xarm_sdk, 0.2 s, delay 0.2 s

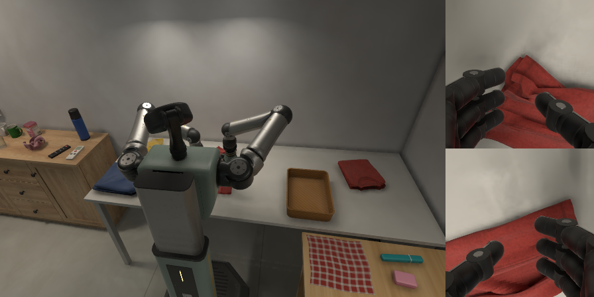R 418 -138 103, 4 0 -100, -97 25 -4, 30, tips 0 -24 145, 23 23 146, 0 23 147, -23 23 147. L 348 18 89, 0 -6 -100, 90 42 -3, 28, tips 0 24 145, 23 -22 147, 0 -22 146, -23 -22 147. Base. Camera -712 -354 1108, 79 18 -58, 18 -98 -7
right.set_servo_cartesian([418.5, -138.5, 102.7, -177.7, 0.6, -104.4])
right.set_gripper_position(204)
right.move_thumb(0.0, -24.4, 145.0)
right.move_index(23.0, 22.6, 146.3)
right.move_middle(0.0, 23.5, 146.6)
right.move_ring(-23.0, 22.8, 146.6)
left.set_servo_cartesian([347.6, 18.0, 89.3, -178.4, 3.0, 115.2])
left.set_gripper_position(191)
left.move_thumb(0.0, 23.9, 144.9)
left.move_index(23.0, -22.0, 146.6)
left.move_middle(0.0, -22.1, 146.4)
left.move_ring(-23.0, -22.1, 147.0)
base.move(0.0, 0.0, 0.0)

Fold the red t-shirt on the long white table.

right.set_servo_cartesian([374.4, -134.9, 84.7, -179.4, 0.0, -92.1])
right.set_gripper_position(203)
right.move_thumb(0.0, -25.1, 144.7)
right.move_index(23.0, 22.7, 146.4)
right.move_middle(0.0, 23.3, 146.8)
right.move_ring(-23.0, 23.0, 146.9)
left.set_servo_cartesian([348.3, 15.6, 81.7, -179.4, 1.3, 101.9])
left.move_thumb(0.0, 24.2, 145.1)
left.move_index(23.0, -22.4, 146.7)
left.move_middle(0.0, -22.5, 146.7)
left.move_ring(-23.0, -22.4, 146.4)
base.move(0.0, -0.1, 0.0)
